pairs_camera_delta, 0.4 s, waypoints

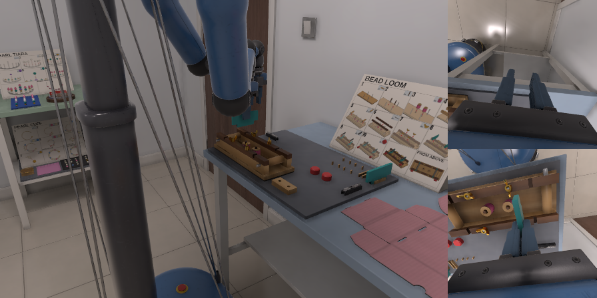R 74 -120 1204, 3 92 39, -51 -32 80, 7. L 136 -211 1505, 2 92 39, 89 -20 41, 29. Base. Camera 515, -2 -92 -39

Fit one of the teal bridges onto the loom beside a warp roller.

R: position x=-28 y=+24 z=+28 rotation rx=+0.3 ry=-0.1 rz=+0.2 grip=-7 | L: position x=+0 y=+0 z=+0 | base forward=+0 left=+0 turn_left=+0.0
